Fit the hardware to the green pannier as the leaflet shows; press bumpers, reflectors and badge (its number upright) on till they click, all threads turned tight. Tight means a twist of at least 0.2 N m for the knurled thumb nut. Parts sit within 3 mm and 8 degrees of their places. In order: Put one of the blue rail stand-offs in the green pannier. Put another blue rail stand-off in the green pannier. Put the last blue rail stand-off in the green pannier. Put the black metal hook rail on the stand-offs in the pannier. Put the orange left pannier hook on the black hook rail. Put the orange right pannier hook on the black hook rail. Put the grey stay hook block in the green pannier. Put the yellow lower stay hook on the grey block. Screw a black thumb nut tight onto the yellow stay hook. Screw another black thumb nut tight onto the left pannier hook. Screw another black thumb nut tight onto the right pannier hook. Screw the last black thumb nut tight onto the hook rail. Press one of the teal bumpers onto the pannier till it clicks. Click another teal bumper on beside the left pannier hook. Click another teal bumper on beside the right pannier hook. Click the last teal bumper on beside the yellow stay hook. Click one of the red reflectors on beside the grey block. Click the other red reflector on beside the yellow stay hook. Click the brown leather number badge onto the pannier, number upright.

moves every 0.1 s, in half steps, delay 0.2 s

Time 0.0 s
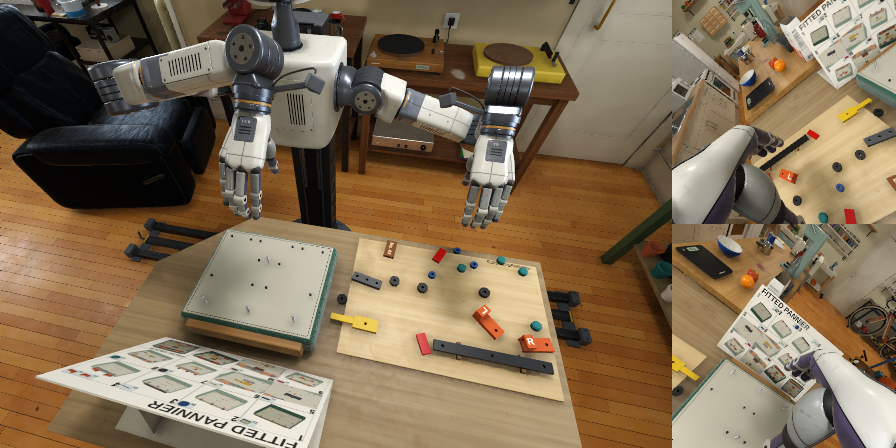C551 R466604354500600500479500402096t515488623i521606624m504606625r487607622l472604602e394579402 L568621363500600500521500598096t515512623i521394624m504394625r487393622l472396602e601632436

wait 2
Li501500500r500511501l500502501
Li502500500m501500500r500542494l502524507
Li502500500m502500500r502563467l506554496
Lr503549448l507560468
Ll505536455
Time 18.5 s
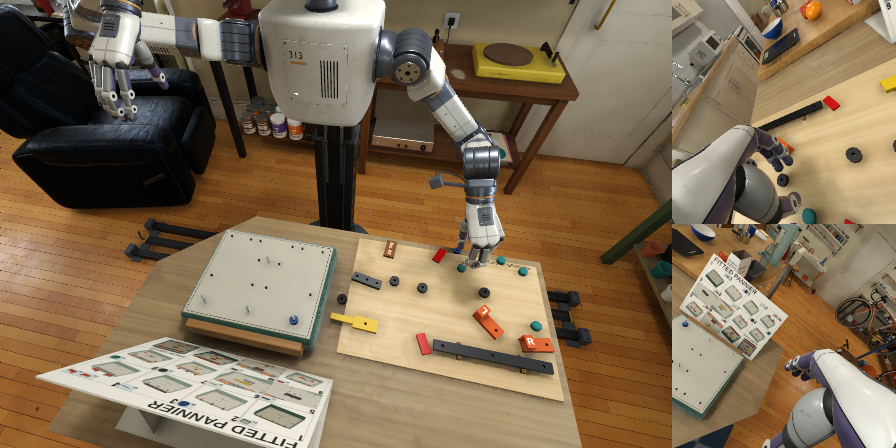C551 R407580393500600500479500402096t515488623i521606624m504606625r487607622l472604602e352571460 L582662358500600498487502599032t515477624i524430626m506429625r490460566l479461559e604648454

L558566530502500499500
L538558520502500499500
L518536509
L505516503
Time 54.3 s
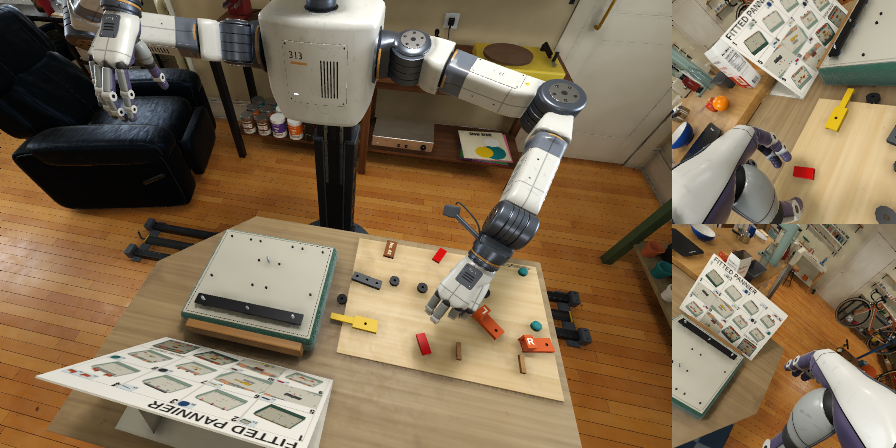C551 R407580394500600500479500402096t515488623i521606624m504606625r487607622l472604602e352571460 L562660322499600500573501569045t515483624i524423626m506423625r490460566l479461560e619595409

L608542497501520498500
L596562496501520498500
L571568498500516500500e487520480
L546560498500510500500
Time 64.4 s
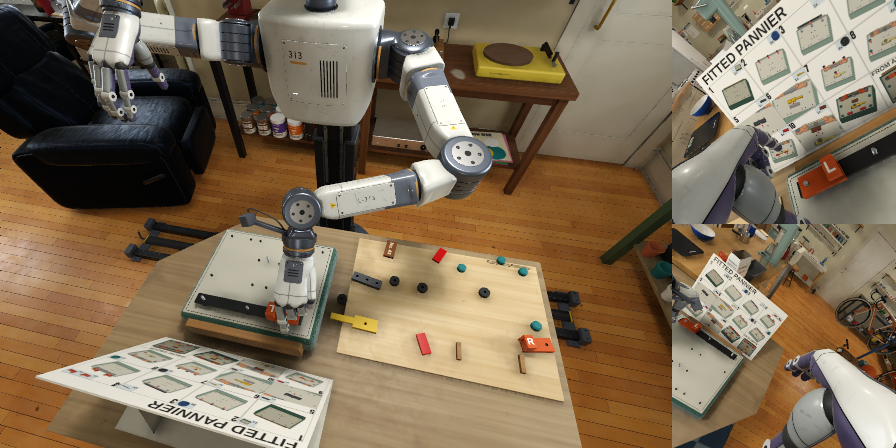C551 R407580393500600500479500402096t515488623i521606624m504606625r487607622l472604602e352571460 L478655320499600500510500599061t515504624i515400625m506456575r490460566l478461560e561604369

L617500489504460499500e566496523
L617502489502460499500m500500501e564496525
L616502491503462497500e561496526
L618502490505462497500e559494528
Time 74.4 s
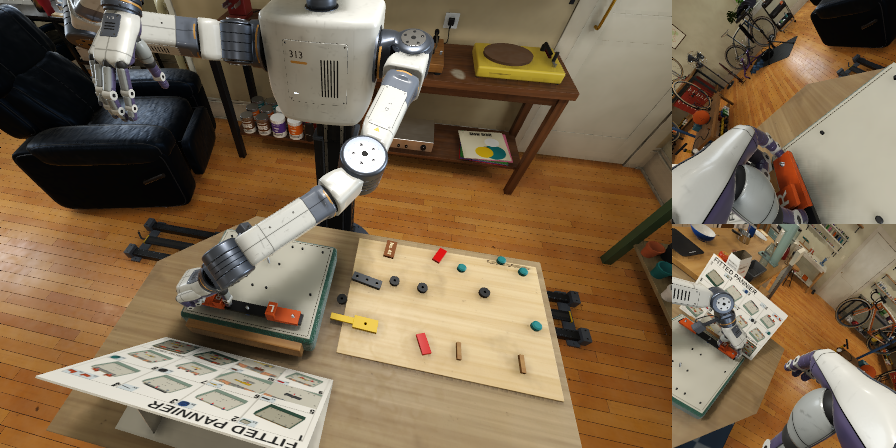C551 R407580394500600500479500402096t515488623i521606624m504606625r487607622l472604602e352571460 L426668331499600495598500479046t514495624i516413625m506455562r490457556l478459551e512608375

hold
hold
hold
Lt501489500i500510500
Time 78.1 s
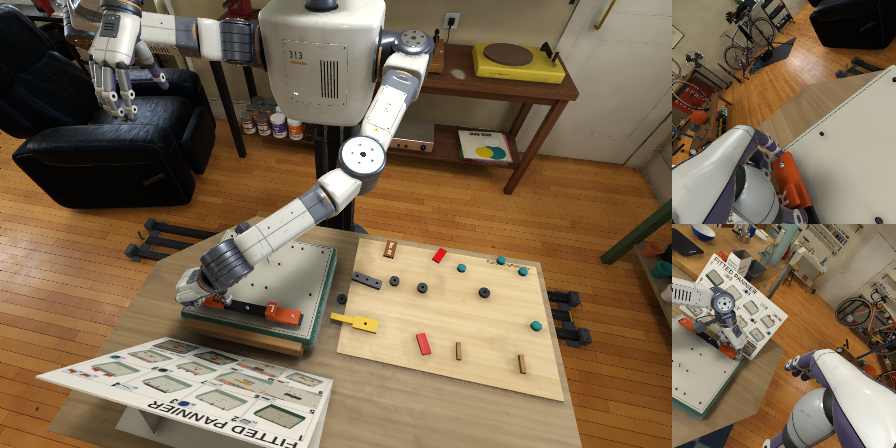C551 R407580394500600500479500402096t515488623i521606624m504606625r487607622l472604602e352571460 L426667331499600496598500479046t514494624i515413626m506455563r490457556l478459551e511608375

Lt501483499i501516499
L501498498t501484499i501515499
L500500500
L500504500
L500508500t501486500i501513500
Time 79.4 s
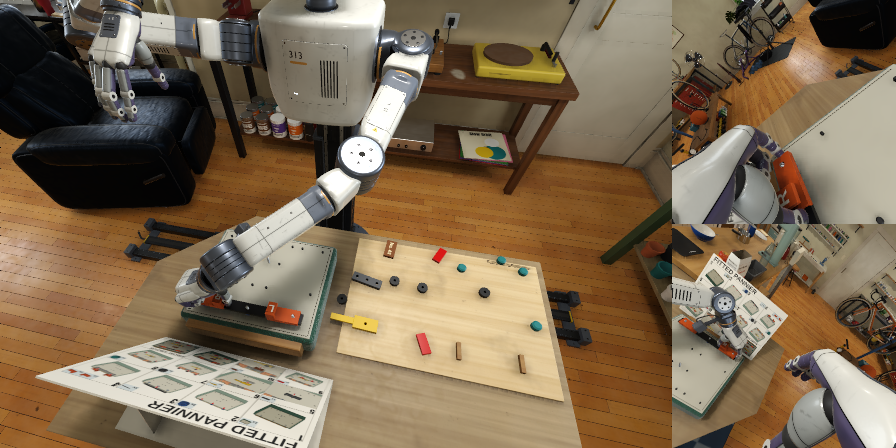C551 R407580393500600500479500402096t515488623i521606624m504606625r487607622l472604602e352571460 L426668331499600496598500479046t515495624i515413626m506455563r490457556l478459551e511608375

hold
L500500500
L500498500499500502500
hold
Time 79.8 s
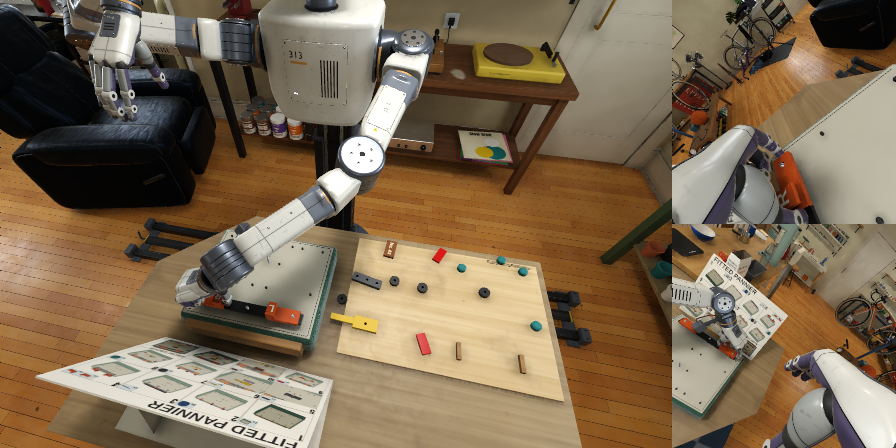C551 R407580394500600500479500402096t515488623i521606624m504606625r487607622l472604602e352571460 L426668331499600496598500479046t515495624i515413626m506455563r490457556l478459551e511608375

hold
L499500502
L499504502
L500508500
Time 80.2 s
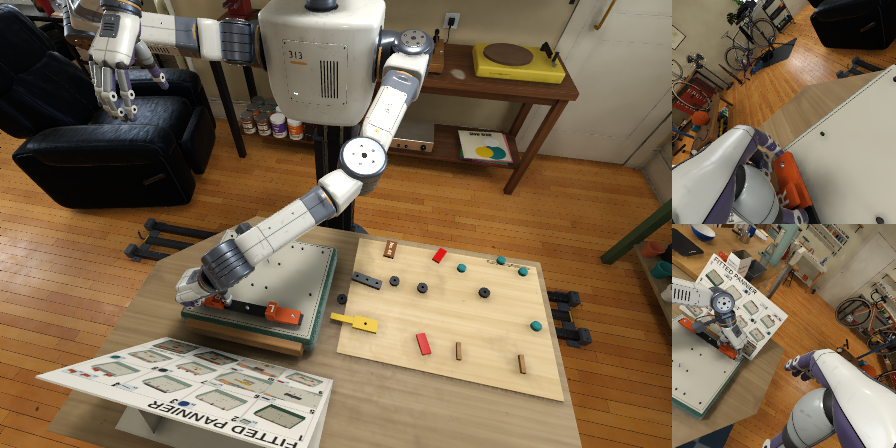C551 R407580393500600500479500402096t515488623i521606624m504606625r487607622l472604602e352571460 L426667331498600496598501479046t515495624i515413626m506455563r490457556l478459551e512608375

L500512500
L500514500
L499500498
L501500498
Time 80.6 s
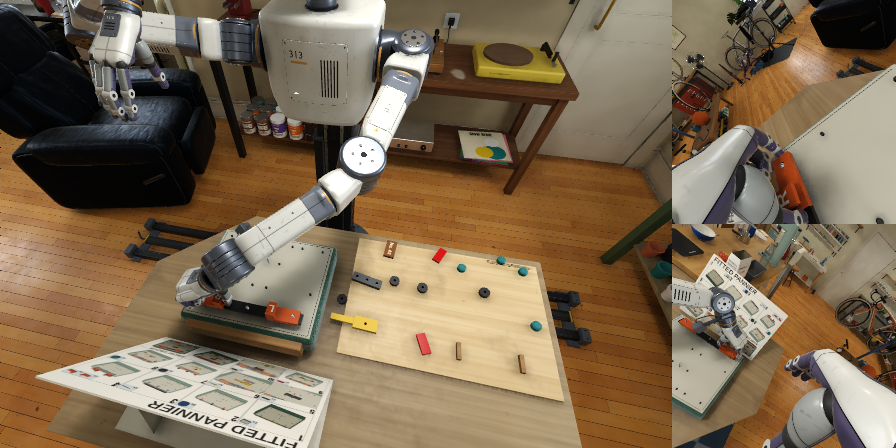C551 R407580394500600500479500402096t515488623i521606624m504606625r487607622l472604602e352571460 L426668331498600495598501479046t514495624i515413625m506455563r490457556l478459551e511608375

hold
hold
hold
hold
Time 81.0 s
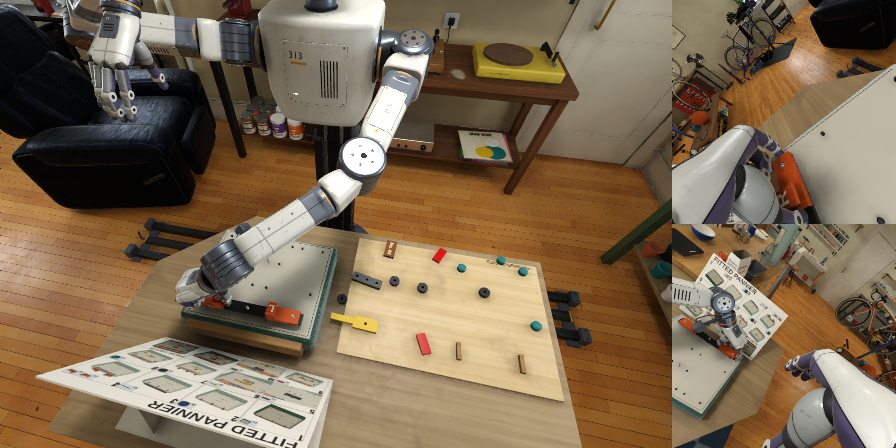C551 R407580393500600500479500402096t515488623i521606624m504606625r487607622l472604602e352571460 L426668330498600496598501479046t515495624i515413626m506455563r490457556l478459551e511608375

Lt501491500i501507500
L500500500
L502498501498500501500
Li500508500
Lt501492500i500507500
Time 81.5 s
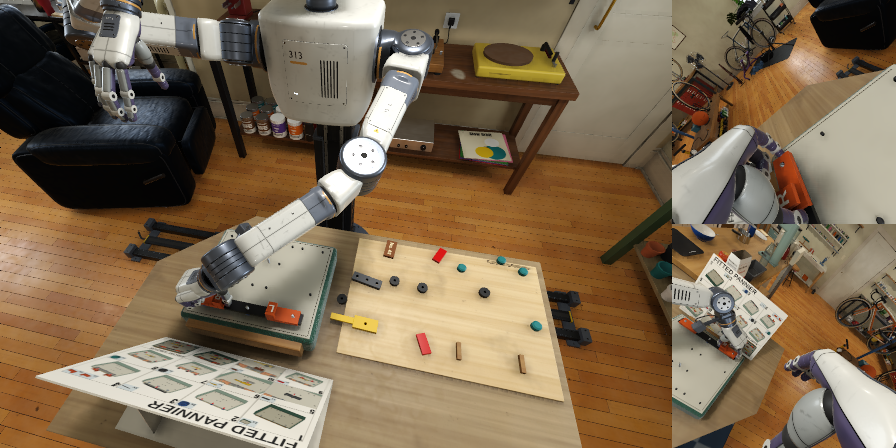C551 R407580393500600500479500402096t515488623i521606624m504606625r487607622l472604602e352571460 L426667331498600496598501479046t515495624i516412625m506455563r490457556l478459551e512608375

L499502502
L499506502
L499510502t500493501i500506501r500500501l501500501
L500514500m500500501
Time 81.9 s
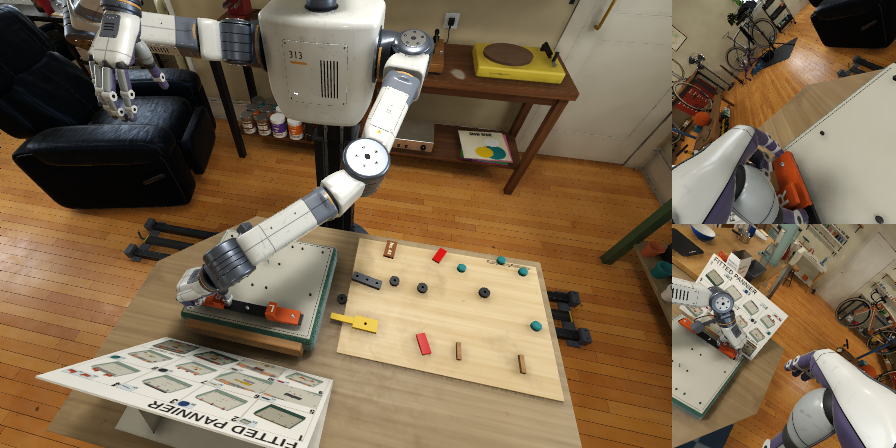C551 R407580393500600500479500402096t515488623i521606624m504606625r487607622l472604602e352571460 L426667331498600495598501479046t515495624i515412625m506455563r490457556l478459551e513609375

Li501507500
L501500498t501487500i501512500m500501501
Lt502480499i501518499
Lm500500499r500500499
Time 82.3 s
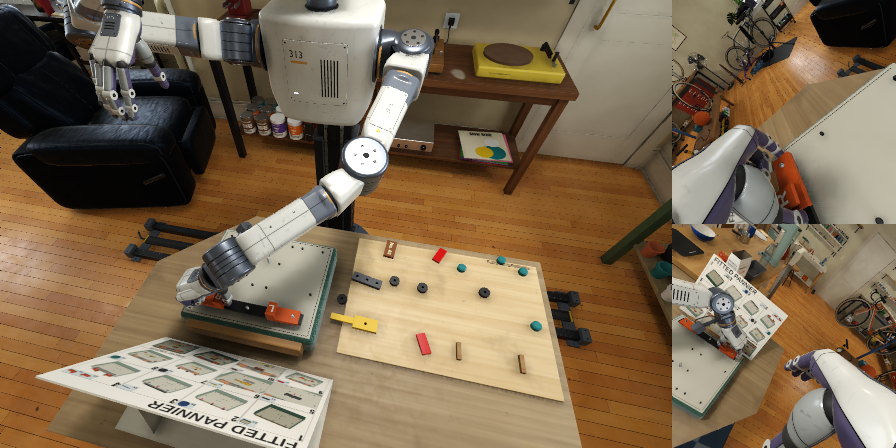C551 R407580394500600500479500402096t515488623i521606624m504606625r487607622l472604602e352571460 L426667331498600494598501479047t514496624i515413626m506455564r490457557l478459552e512609375

Li501518499
Ll500500499
L499502502r500499499
Lt501483499i502516499
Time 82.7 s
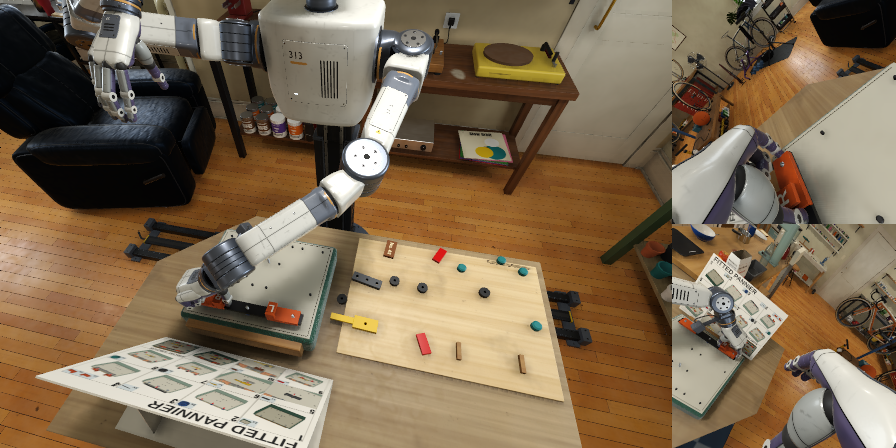C551 R407580394500600500479500402096t515488623i521606624m504606625r487607622l472604602e352571460 L426667331498600495598501479045t515494624i515413626m506455563r490458557l478459552e513609375

L500502500500502500500i501516499
Lt501484499i501515499
L499502502500502500500t500485500i501514500
Lt500492500i501508500
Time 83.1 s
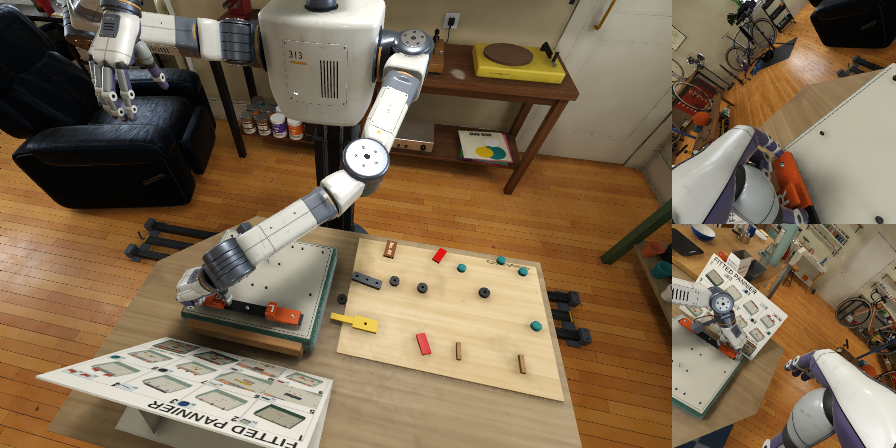C551 R407580393500600500479500402096t515488623i521606624m504606625r487607622l472604602e352571460 L426667331498600495598501478045t515494624i515413626m506455563r490457556l478459551e513609375

Lt500499500i500501500
L500502500500500500500t500502500i500498500
Lt500504500i500496500
Lt500505500i500496500
hold
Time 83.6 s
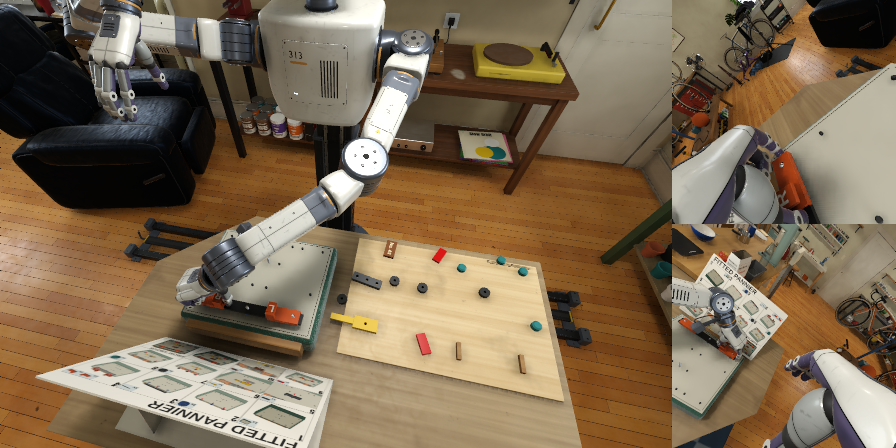C551 R407580394500600500479500402096t515488623i521606624m504606625r487607622l472604602e352571460 L426668331498600495597500478049t515497624i515410625m506455563r490457556l478459551e512609375

Lt501503500
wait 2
L500468500
L500440500e513466483
L498430499m500501504r500501502l500501501e515454483
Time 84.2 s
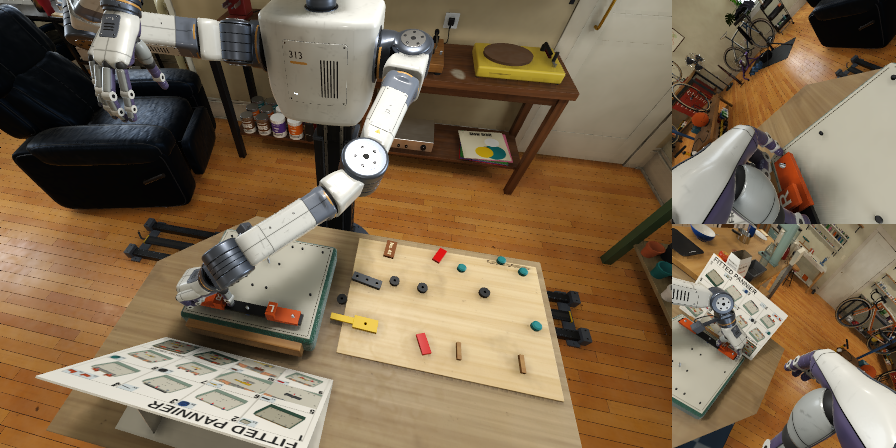C551 R407580394500600500479500402096t515488623i521606624m504606625r487607622l472604602e352571460 L426667331498600495597500478055t515501624i515407625m506455563r490457556l478459551e513608374

L500448500t499500500i500499500m500500506r500502506l501502505
L500470500m500500506r500501504l501501504
Lm500500506r500503504l501502504
Lt500499500m500501505r500502504l500501504
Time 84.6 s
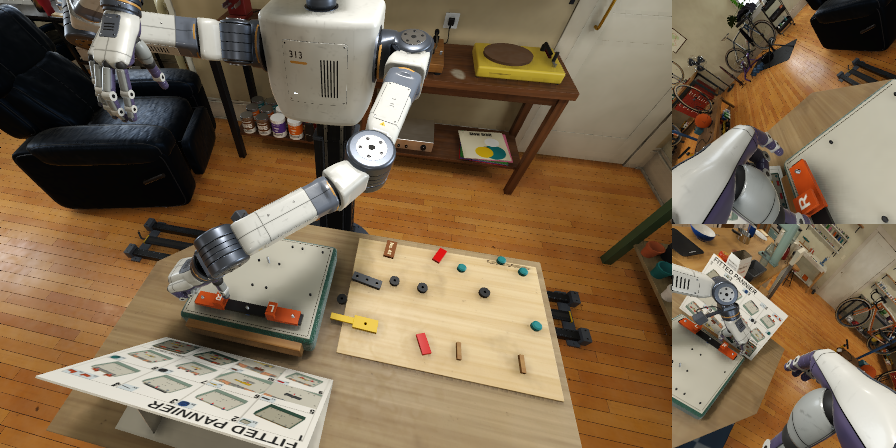C551 R407580394500600500479500402096t515488623i521606624m504606625r487607622l472604602e352571460 L426656331498600494597501478055t515501624i515407625m506456568r490458560l478460554e515601372

L500500500
Lr500500502l500499503
Li501499500m500500501
Lt500503500i503496500m500499512
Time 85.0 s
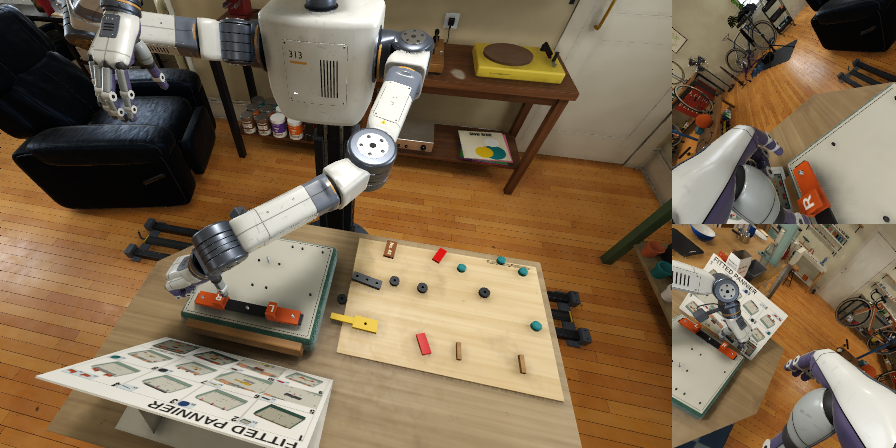C551 R407580393500600500479500402096t515488623i521606624m504606625r487607622l472604602e352571460 L426655331498600495597501478054t515500624i515406625m506457574r490460564l478461558e515601372

Lt500507500i505492500m499490532r500500501
Lt500510499i506490499m499461546
Lt500509499i506493499m501441536
Lm501457516r500499501
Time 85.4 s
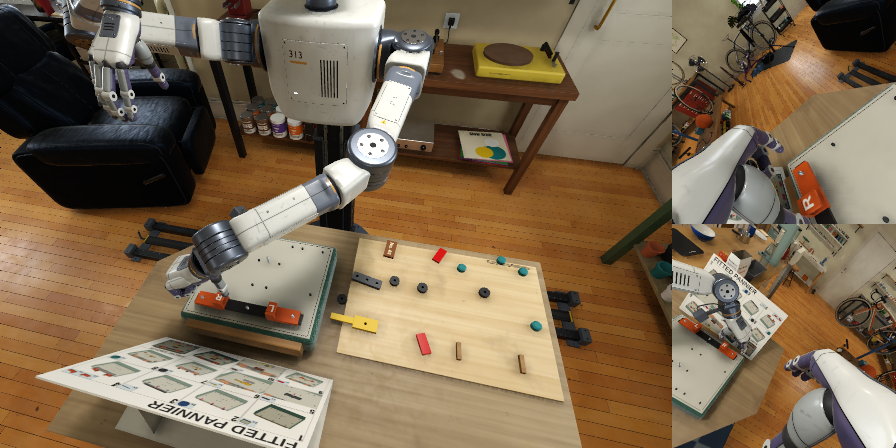C551 R407580394500600500479500402096t515488623i521606624m504606625r487607622l472604602e352571460 L426655331498600495597501478060t515504624i518401626m506456590r490460565l478461560e515601372

Lm501475502
Lm500490499
hold
Lt500496501i500503501m500502500
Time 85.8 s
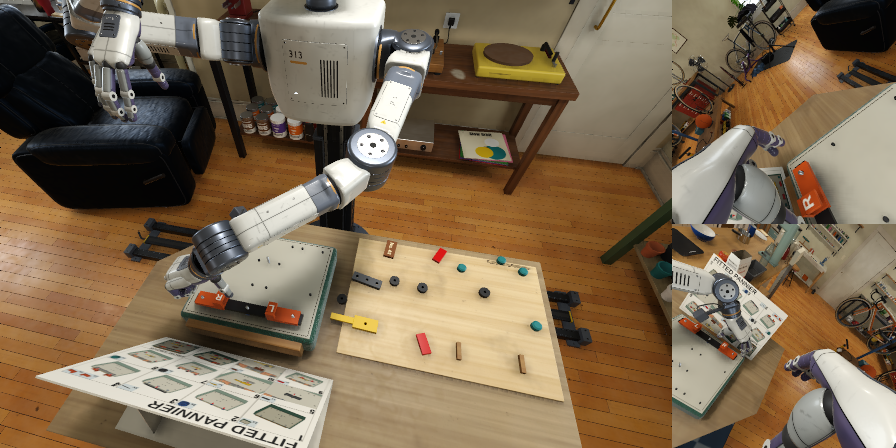C551 R407580394500600500479500402096t515488623i521606624m504606625r487607622l472604602e352571460 L426655331498600495597501478096t515512623i524395625m506398626r490460566l478461560e515601372

L516500502500494500500t500483501i500512501m500512500
L539500508502484501500t500484501i500512500m500512500
L569502514502474501500t500488500i500509499m500512500
L590502519502466501500t500488500i500510499m500512500e633488473
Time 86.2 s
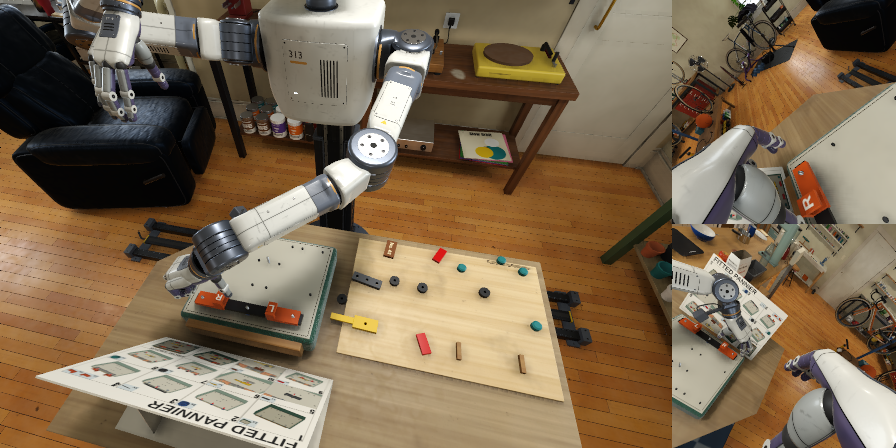C551 R407580393500600500479500402096t515488623i521606624m504606625r487607622l472604602e352571460 L426655331498600495598501479091t515506624i524400626m506400625r490460566l478461560e517601371

L601500524501460502500t500486500i500513500m500512500
L601500526503460503500t500487500i500513500m500512500
L596500527503460503500t500501500i500503500m500504500
L599502526504460501500t501495499i500503500m500503499r500500499l500500499
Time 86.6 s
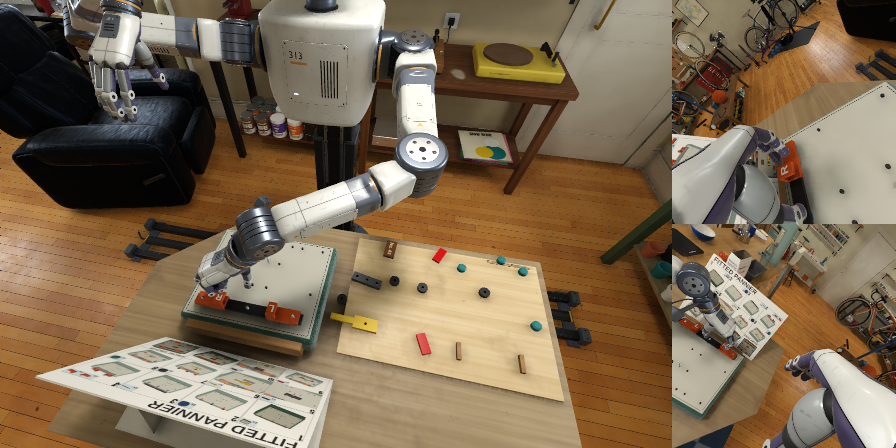C551 R407580393500600500479500402096t515488623i521606624m504606625r487607622l472604602e352571460 L445655335499600495600502504052t515485624i524419625m506418625r490460566l478461560e548599366

L599502524504460501500t500498500i500505500m500505500r499500500l501500500
L601502524504460501500i500505500e597480523
L599502524504458499500i500501500m501500500
L599500524504458499500t501490499i500504500m500503499r500500499l500500499
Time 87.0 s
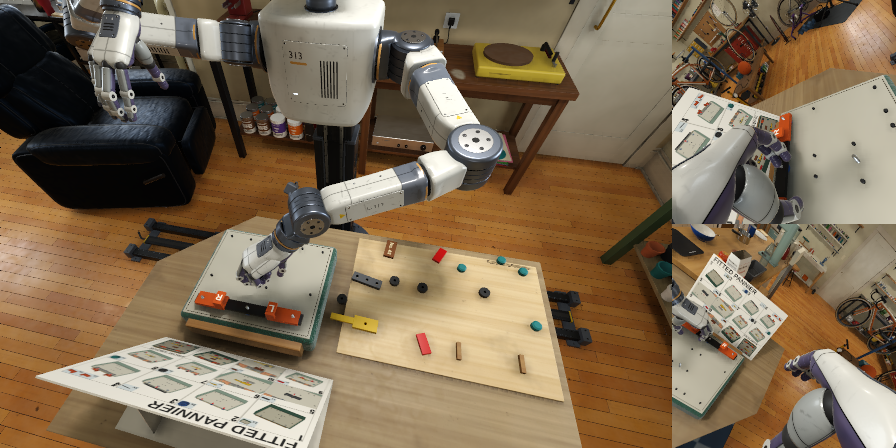C551 R407580393500600500479500402096t515488623i521606624m504606625r487607622l472604602e352571460 L465656340498600496595503531041t515481624i524425625m506424625r490460566l479461559e570595370

L599502524504458499500t500499500i500501500m500501500r501500500l500501500
L599502524504460501500
L597506523502460501500
L600512522502460499500
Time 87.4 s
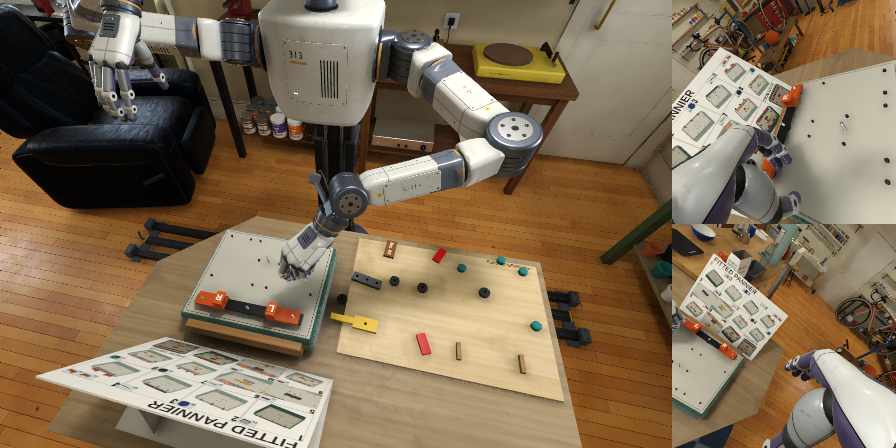C551 R407580394500600500479500402096t515488623i521606624m504606625r487607622l472604602e352571460 L485656345499600498582502557035t515477624i524428625m506427625r490460566l479461559e588595377

L595524523502460499500l500499500
L591538522502460499500e559508551
L582554519502460499500
L572566517502460499500
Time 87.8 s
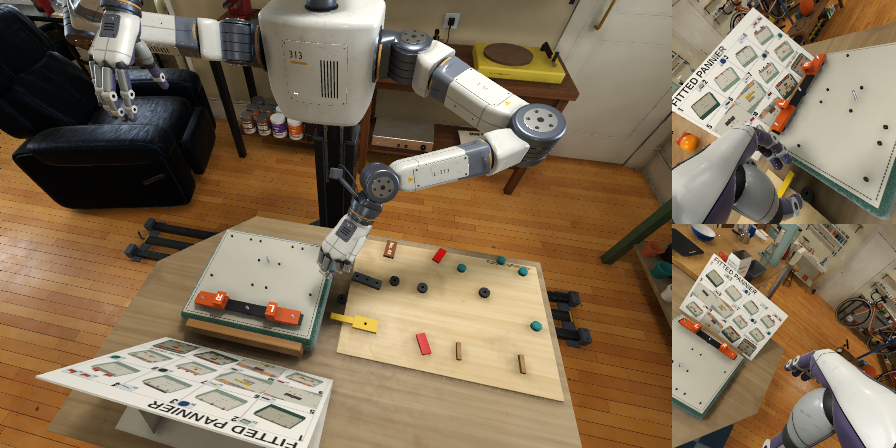C551 R407580394500600500479500402096t515488623i521606624m504606625r487607622l472604602e352571460 L504659349499600499564501577038t515480624i524427625m506426625r491460566l479461560e602597388

L559570513502466499500
L543562511502476501500
L525542507500488500500
L512520503
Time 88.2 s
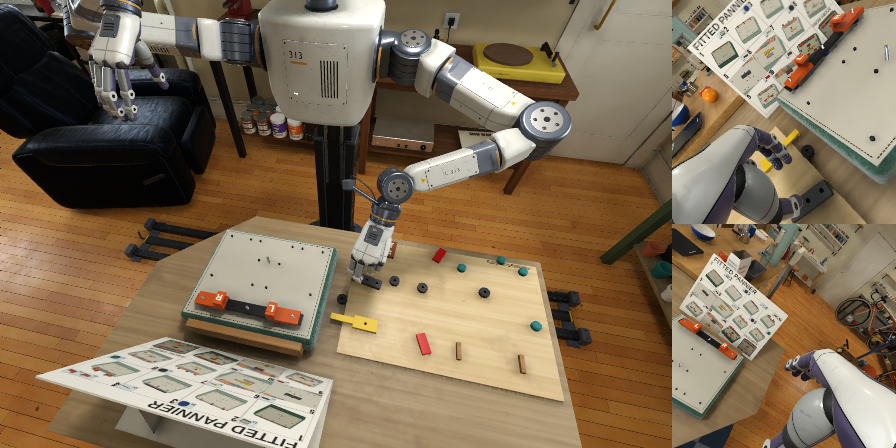C551 R407580394500600500479500402096t515488623i521606624m504606625r487607622l472604602e352571460 L517671352500600500543500590038t515480624i524427625m506426625r491460566l479461560e607602395

hold
hold
L498516499501500498500
L498536499
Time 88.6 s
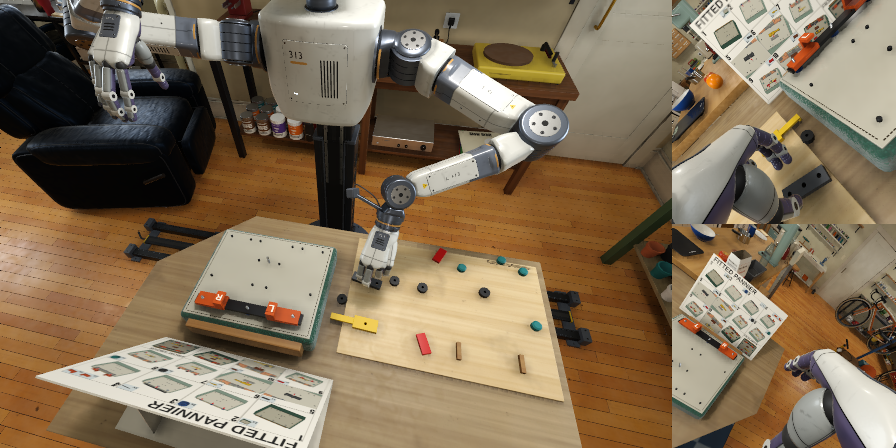C551 R407580394500600500479500402096t515488623i521606624m504606625r487607622l472604602e352571460 L520675353499600500540500592038t515480624i524427625m506426625r491460566l479461560e608603395

L500550500
L500552500t500499500
L500542500t500494499i500502500m500502499r499500499l500500499
L500530500t500495500i500504500m500505500r499500500l500501500
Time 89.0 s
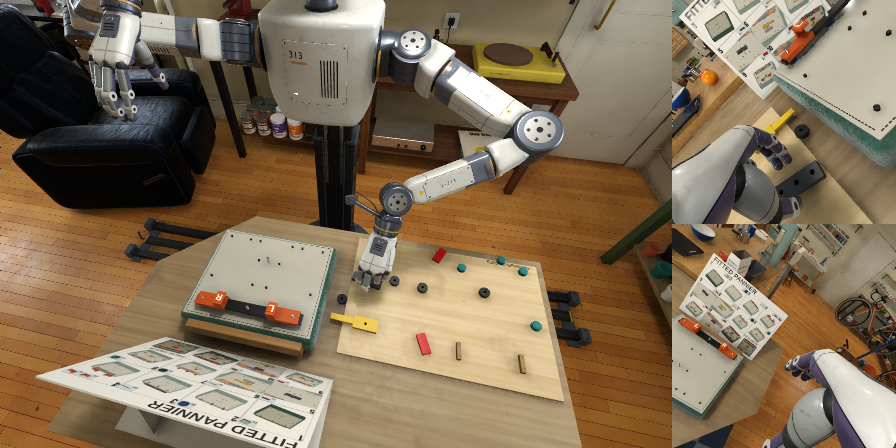C551 R407580393500600500479500402096t515488623i521606624m504606625r487607622l472604602e352571460 L519683353500600500540500592038t515480624i524427625m506426625r491460566l479461560e606607395

L500514500500498500500t500489500i500511500m500511500
Li500511500m500511500
Lt501492498i500503499m500502499r500500499l501500499
Lt502484495i499505498m500504498r500500497l501499498
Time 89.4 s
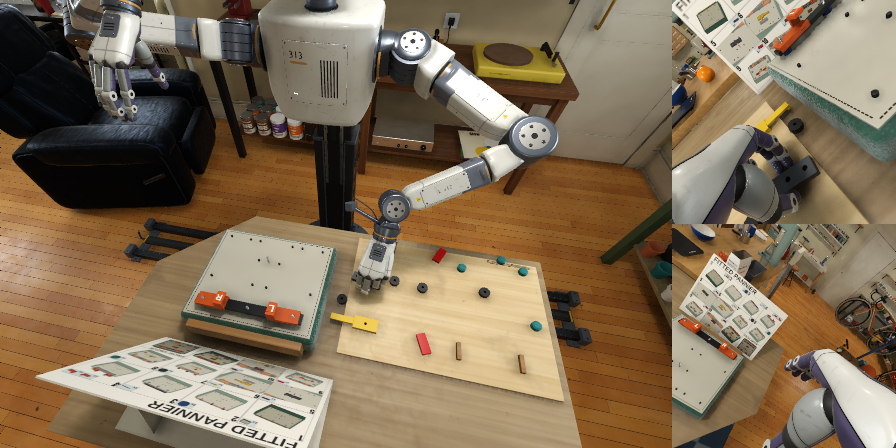C551 R407580394500600500479500402096t515488623i521606624m504606625r487607622l472604602e352571460 L519687353500600500539499592022t514473625i524436626m506436625r490460566l478461560e605609395

Lt503477492i499508497m500507496l501499497
L499500498t502480494i499509497m500509496r500500497
L500476500t502481494i499509497r500500497l501500498e505480497
L500448500m499509497r500500497l500500498
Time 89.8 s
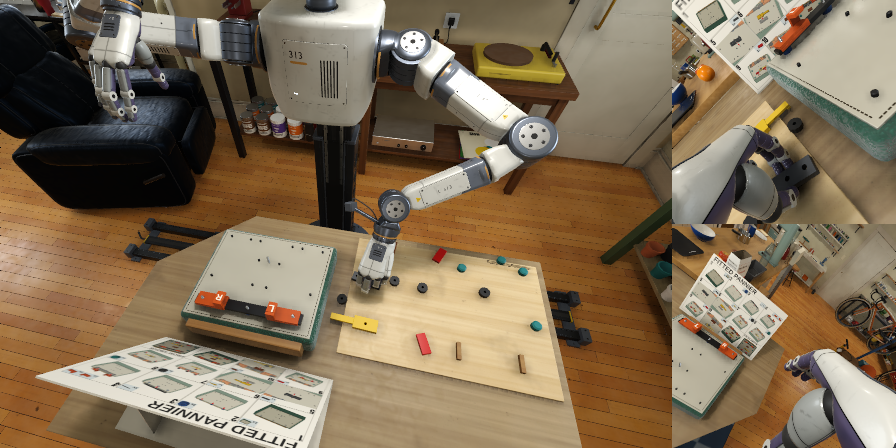C551 R407580394500600500479500402096t515488623i521606624m504606625r487607622l472604602e352571460 L519687353500600501539499592019t515470624i524436625m506435624r490460563l479460557e605609395

L500436500r500500497l500500498
L500444500
L500466500r500499497l500499498
hold
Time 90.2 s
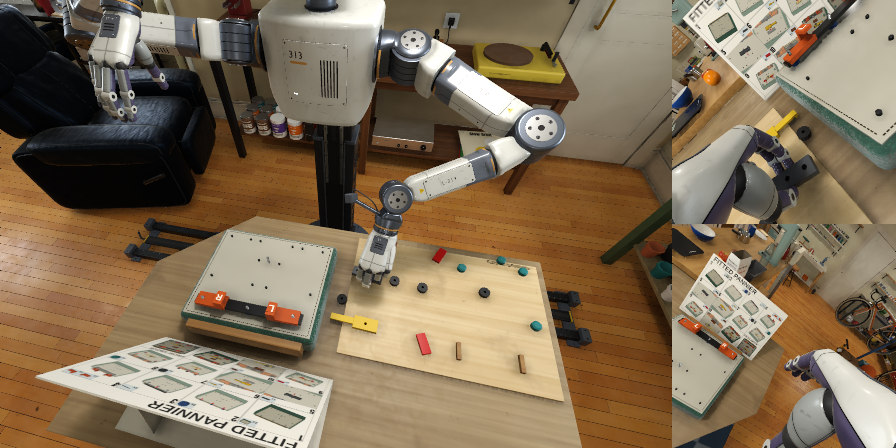C551 R407580394500600500479500402096t515488623i521606624m504606625r487607622l472604602e352571460 L519677353500600500539500592019t515470624i524436625m506436625r490460560l479460554e607604395

hold
Lr500499498l500499498
hold
L489488501
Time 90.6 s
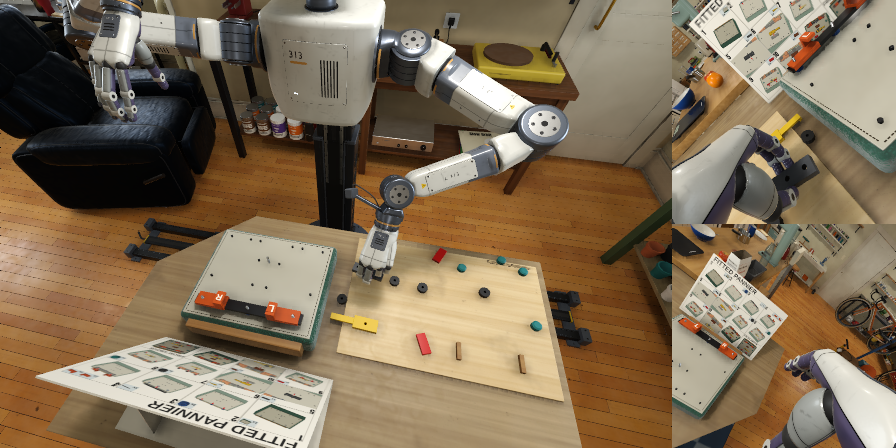C551 R407580393500600500479500402096t515488623i521606624m504606625r487607622l472604602e352571460 L519675353500600501539499592019t515470624i524436625m506436625r490459558l478459553e607603395

L470470503500498500500r500498499
L445448506498496499500
L421434508498492499500
L404430510500490500500e421492430
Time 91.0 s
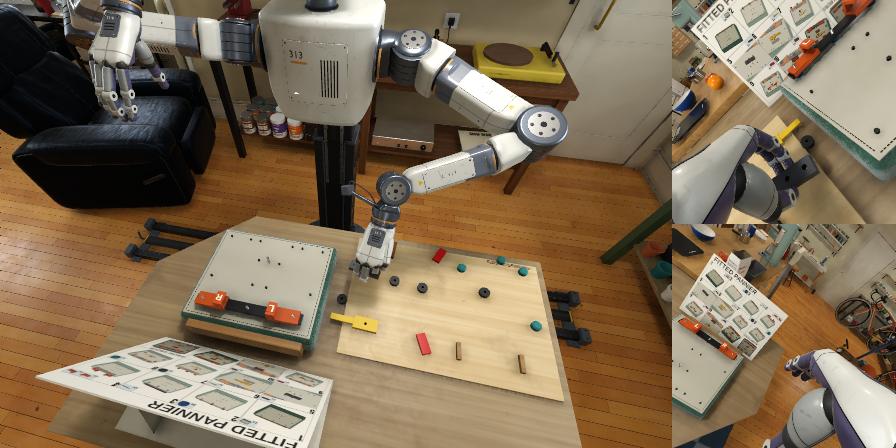C551 R407580394500600500479500402096t515488623i521606624m504606625r487607622l472604602e352571460 L514670353500600500538500593019t515470624i524436625m506436625r490457556l478459551e604603391

L394440510500492500500
L386454509498492499500
L381472512498492499500
L379484514500490500500e368510445
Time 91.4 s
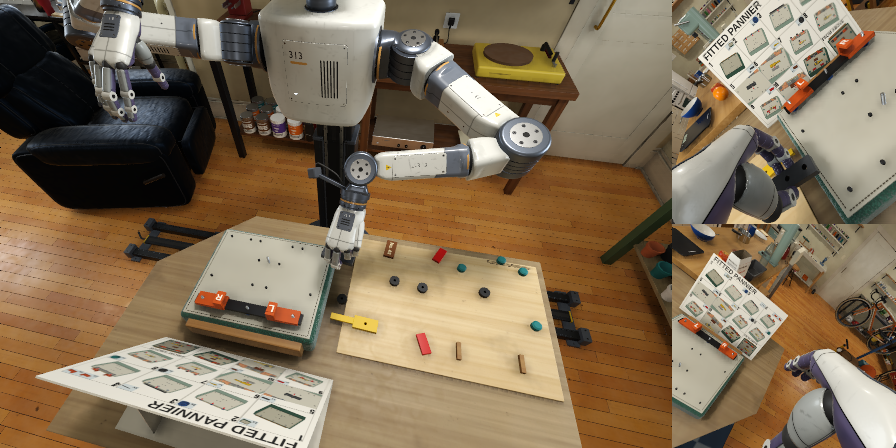C551 R407580394500600500479500402096t515488623i521606624m504606625r487607622l472604602e352571460 L497659355500600500533500594019t515470624i524436625m506436625r490457556l478459551e592602381

L379494514500490500500e365510456
L377502511498490501500e364510469
L379512512498492501500
L398524511498494501500
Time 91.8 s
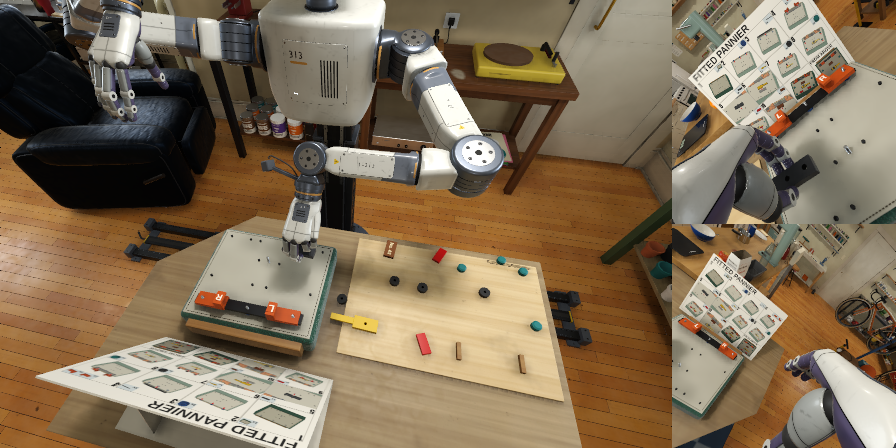C551 R407580393500600500479500402096t515488623i521606624m504606625r487607622l472604602e352571460 L470656358500600499526501597019t515470624i524436625m506436625r490457556l478459551e560605369

L433540509500496500500
L467540506500496500500
L489524501
hold
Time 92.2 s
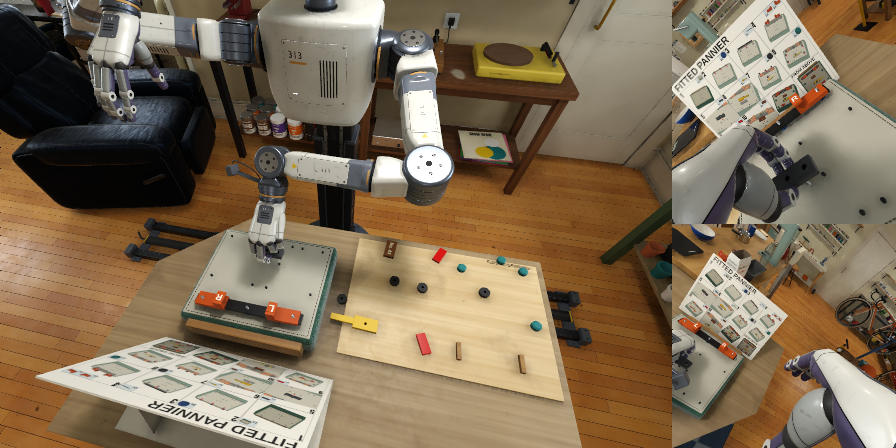C551 R407580393500600500479500402096t515488623i521606624m504606625r487607622l472604602e352571460 L455663359501600499522501598019t515470624i524436625m506436625r490457556l478459551e543610369

hold
hold
Lt501482494
L501502498499500502500t501483495i498509498m500508497
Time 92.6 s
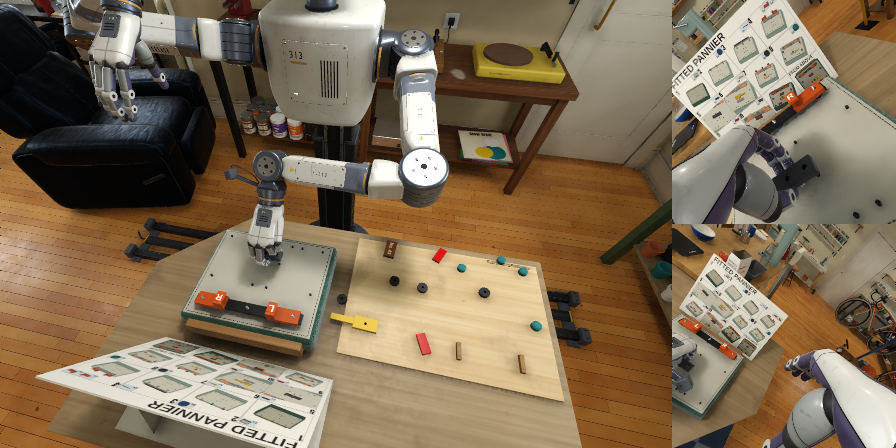C551 R407580393500600500479500402096t515488623i521606624m504606625r487607622l472604602e352571460 L455664359500600499522501598019t515470624i524436625m506436625r490457556l478459551e543611369

L502506499t501484495i498508498
L502510501499500502500
L500510500t502485496m500507497
L500510500t501486496i499507498
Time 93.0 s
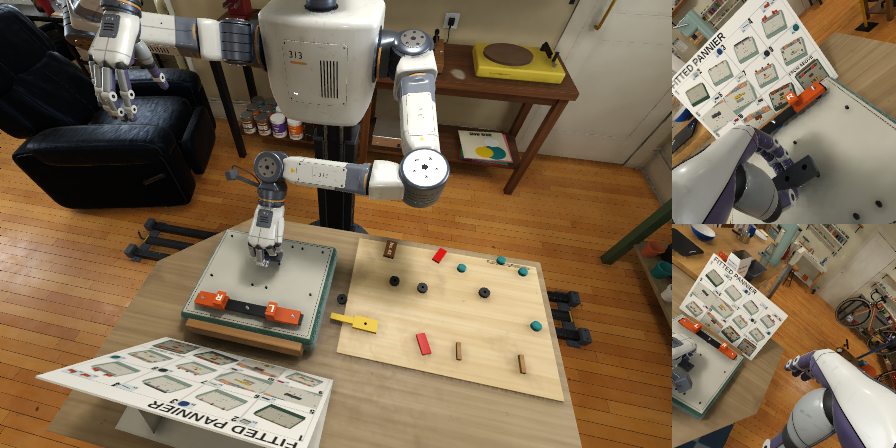C551 R407580393500600500479500402096t515488623i521606624m504606625r487607622l472604602e352571460 L455665359499600498522502598019t514470624i523436625m506436625r490457556l478459551e543611369

L500512500
L500512500t501486496m499506498
L500512500t501487496
L500512500
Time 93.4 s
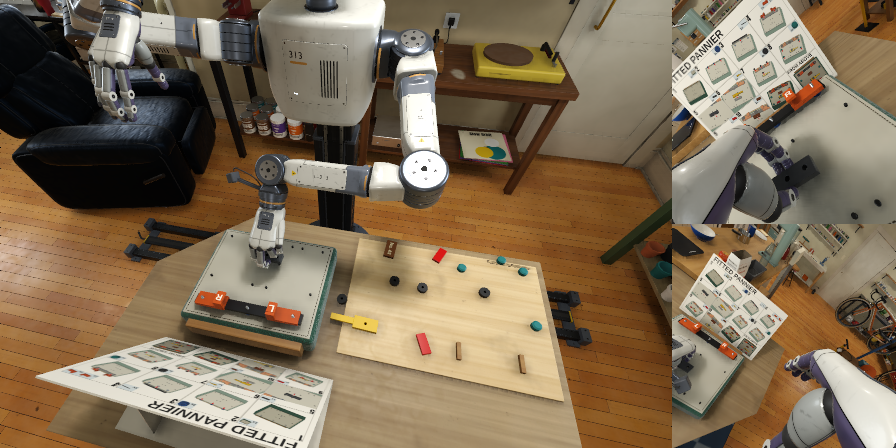C551 R407580393500600500479500402096t515488623i521606624m504606625r487607622l472604602e352571460 L455667359499600498522502598019t514470624i523436625m506436624r490457556l478459551e543613369

L499512502
L500510500e498498499
L500510500
L500510500
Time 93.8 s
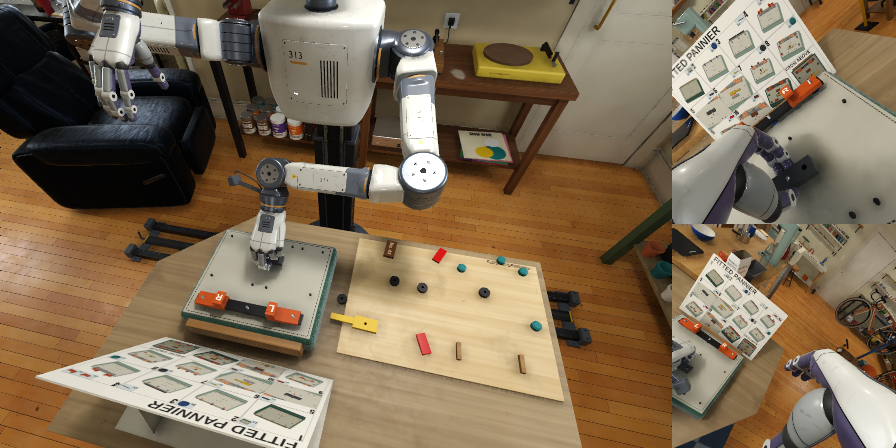C551 R407580393500600500479500402096t515488623i521606624m504606625r487607622l472604602e352571460 L455669359499600498522502598019t514470624i523436625m506436625r490457556l478459551e543614370

L500512500
L500512500
L500510500
L500506500
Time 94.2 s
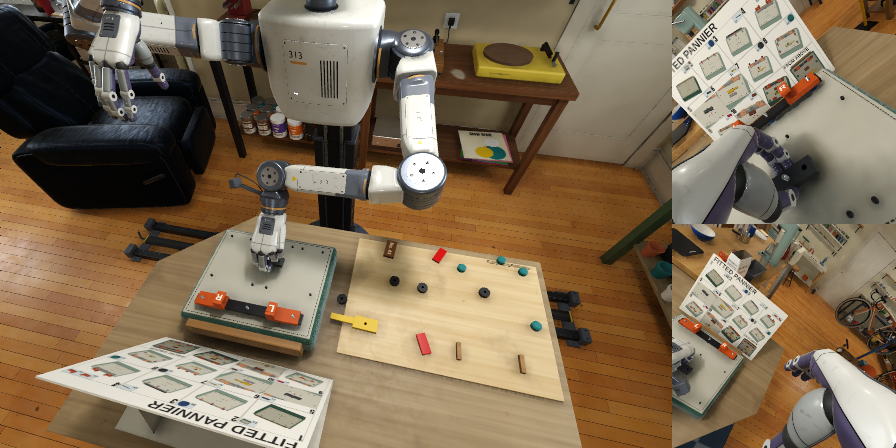C551 R407580393500600500479500402096t515488623i521606624m504606625r487607622l472604602e352571460 L455671359499600498522502598019t514470624i523436625m506436625r490457556l478459551e543614370

hold
hold
Lt501493498i500504499m500503499
Lt500501500i500501500m500501500
Lt500502500i500498500m500498500
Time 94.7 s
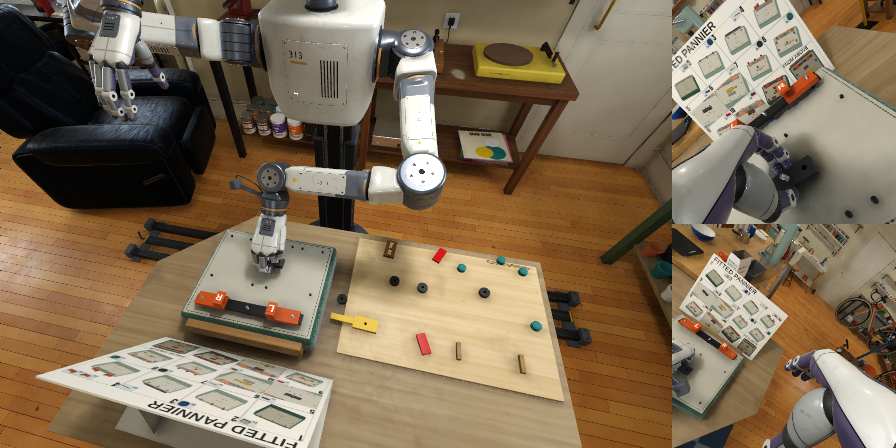C551 R407580394500600500479500402096t515488623i521606624m504606625r487607622l472604602e352571460 L455672359499600498522502598020t514470624i523436625m506436625r490457556l478459551e543615370

L500498500t500501500i500499500m500499500
L502476501t500503500i500497500m500497500
L507450498t500507500i500495500m500495500r500501501l500500501
L525430484t500511500i500491500m500491500r500502504l501501504e530458487
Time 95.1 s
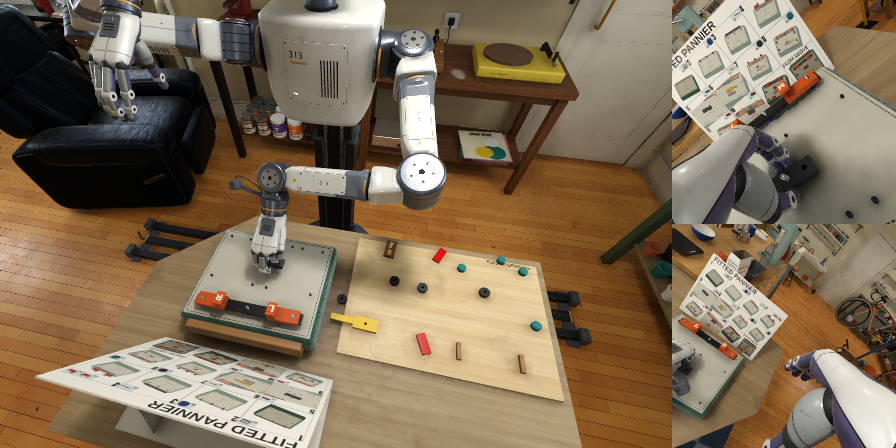C551 R407580393500600500479500402096t515488623i521606624m504606625r487607622l472604602e352571460 L455672359499600498522502598023t514472624i523434625m506434625r490457556l478459551e543615370

L547428469t501509500i500492500m500492500l500501503
L571446457500502500500r500501506l501502505
L585470450l500500503
L593490444502502499500r500500504l500500503e594480512
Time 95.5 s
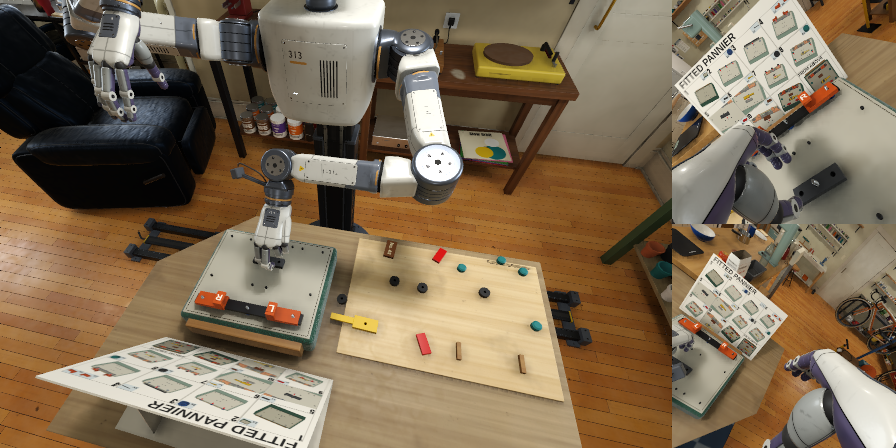C551 R407580394500600500479500402096t515488623i521606624m504606625r487607622l472604602e352571460 L463658354499600498522502598044t515483624i523424625m506424625r490459560l478460555e553606368

L594496442l500500502e597476517
L591500443r500500502
L591500445500502500500
L593504444r500501501l501500501
